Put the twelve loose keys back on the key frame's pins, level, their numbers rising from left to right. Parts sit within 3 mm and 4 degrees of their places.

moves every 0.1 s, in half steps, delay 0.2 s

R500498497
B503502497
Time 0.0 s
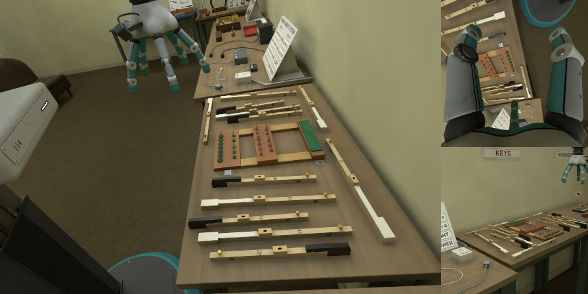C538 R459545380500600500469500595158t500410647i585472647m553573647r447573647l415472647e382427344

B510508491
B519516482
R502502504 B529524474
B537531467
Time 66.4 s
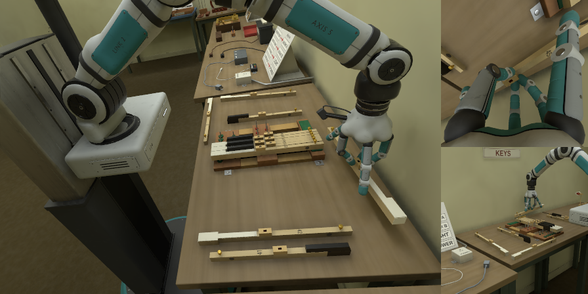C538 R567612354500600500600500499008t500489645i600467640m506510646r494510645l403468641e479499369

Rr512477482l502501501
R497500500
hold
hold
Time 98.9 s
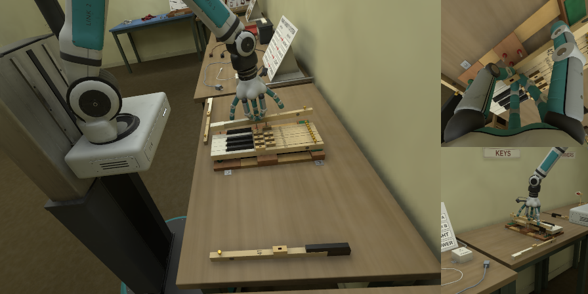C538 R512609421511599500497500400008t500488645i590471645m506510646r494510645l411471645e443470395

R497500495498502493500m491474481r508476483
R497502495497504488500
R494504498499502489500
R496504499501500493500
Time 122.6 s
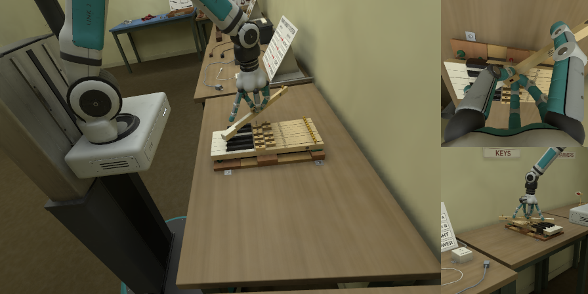C538 R513605428506600505562500422008t500488646i589471645m506511645r494510646l405469643e443470396

R498498499501564498500
R497500498501548498500
R497506498500530500500
R498512499500514500500
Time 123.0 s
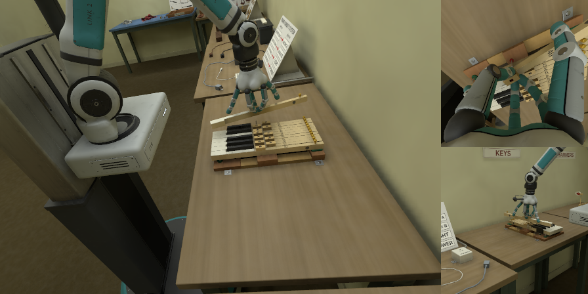C538 R513605428508600501511500401008t500488646i589471645m506511645r494510646l405469643e442470397

R498516499
R498514499500502500500m491475481r509474481
R497508498
R498502499
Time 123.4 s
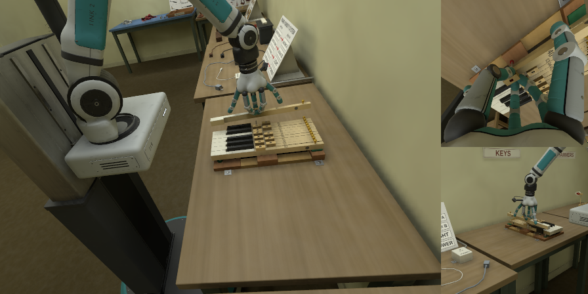C538 R513608428508600500497501400008t500488646i589471645m506511645r494510646l405469643e444471398

hold
hold
R497498498
hold
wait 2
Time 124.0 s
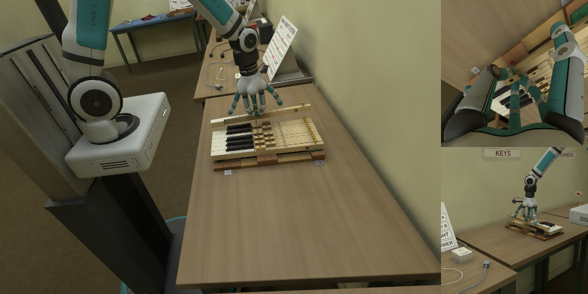C538 R512609428507600500496500400008t500488646i589471645m506510645r494510646l405469643e445472398

R498500496502500494500
R498504493504500488500m492475482r508474482
R495506493504502488500
R495506496502500491500
R496508499499498494500
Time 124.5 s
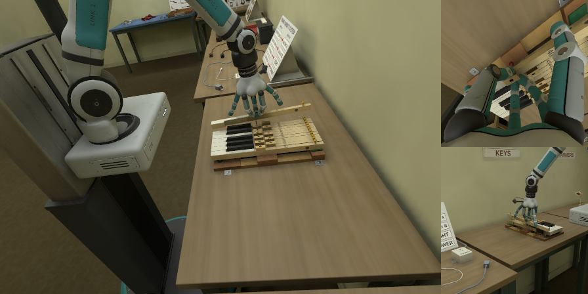C538 R513610428511599502496502400008t500488646i589471645m506510645r494510646l405469643e444471398

R497510500500498497500
R498514499
R497518498501498498500
R497516498
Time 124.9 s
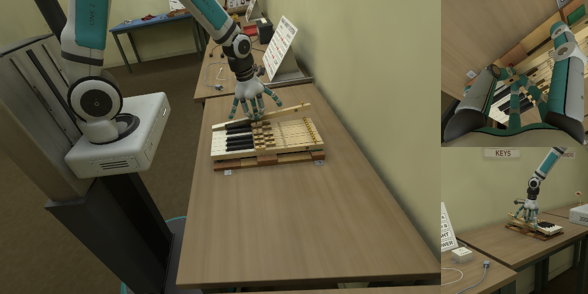C538 R512612428516599502497503400008t500488646i589471645m506510645r493510646l405469643e444471398

R498512499
R498508499
hold
R498500499
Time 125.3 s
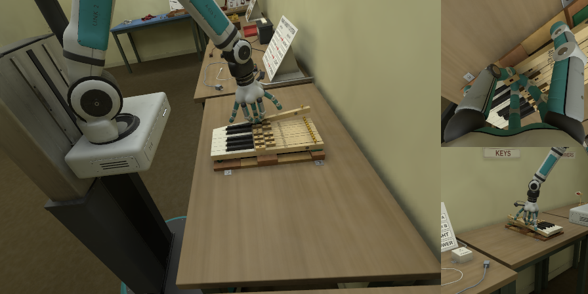C538 R512616428516599503498503400008t500488646i589471645m507510645r493510646l405469643e446473399

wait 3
Rt500517489m495487492r506487492l498499499
R497496498t500499500m500499500r500499500l499500500
Rm501500500r499500500
R498496499m500500499r499500500
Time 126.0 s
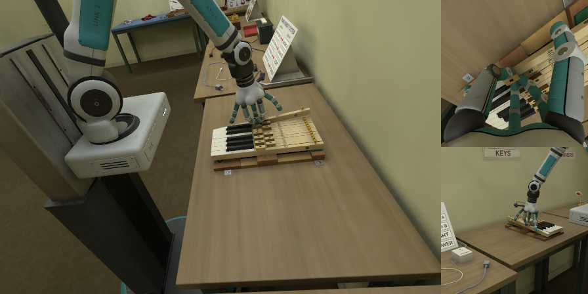C538 R512616428516599503498503400009t500488646i589471645m507511645r494510646l404469643e447473399

R498494499t500501499m500500499r499500499
R498492499t500500499i502500499m501501499r499501499l498499499
R498484499499500502500t500495499i506498497m503504499r497504499l495498497
R498472499499500504500t500497499i510497495m502502500r498501500l492497495
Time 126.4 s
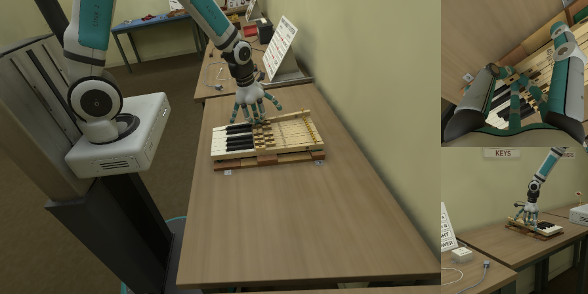C538 R512616428516599503498503400013t500486647i589471645m508513646r492512646l406470644e446473399

R498446499498500509500t500495500i510497494m503504501r497503501l493497495
R500424497499500512500t500494500i512496492m505505501r495505501l491497493
R501410498499500514500t500491501i511496492m506508501r494508501l490497492
R500410497498502516500t500490501i511497492m507509501r493509501l492498493
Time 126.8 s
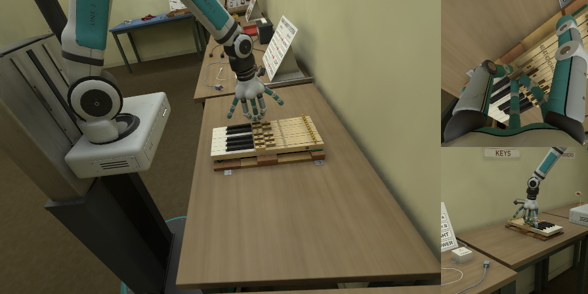C538 R512610428513599502498502400020t500482646i598468641m510515645r490515646l399467639e443471397

R500424497499502514500t500491500i507498494m506508500r494508500l493498494
R498444499500500510500t500494500i504499496m504504500l496499496
R498466499i502499498m502502500l496499496
R498482499500500503500l498499498
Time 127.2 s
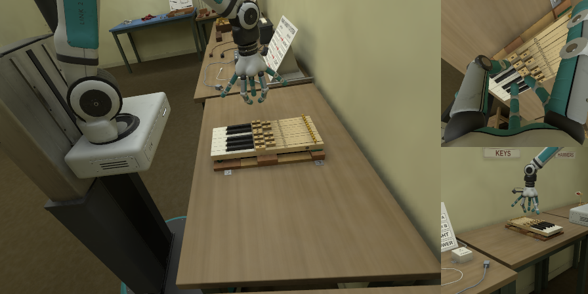C538 R512592428503600501497501400043t500470647i610464631m517524646r483524647l391465633e436468394

hold
R500498497499500502500
hold
hold
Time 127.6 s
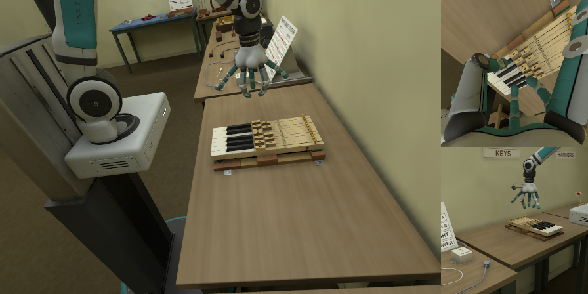C538 R512587428500600501497501400049t500467647i613463629m519526646r481526646l387463629e435467393

hold
hold
hold
hold
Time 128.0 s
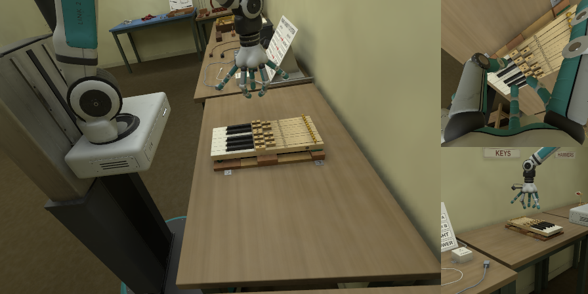C538 R512587428500600500497500400049t500467647i613463629m519526646r481526646l387463629e435467393

hold
hold
hold
hold
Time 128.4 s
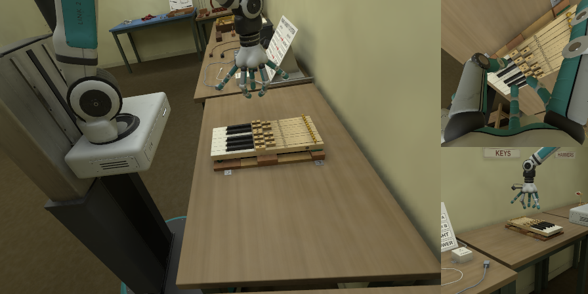C538 R512587428500600500497500400049t500467647i613463629m519526646r481526646l387463629e435467393

hold
hold
hold
hold
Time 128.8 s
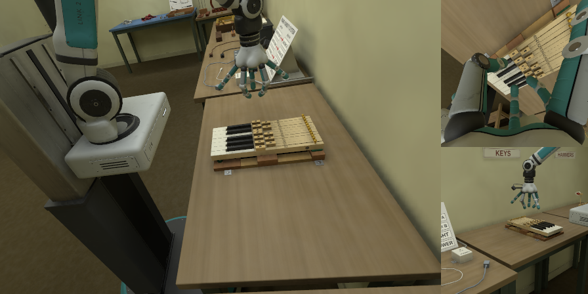C538 R512587428500600500497500400049t500467647i613463629m519526646r481526646l387463629e435467393

done
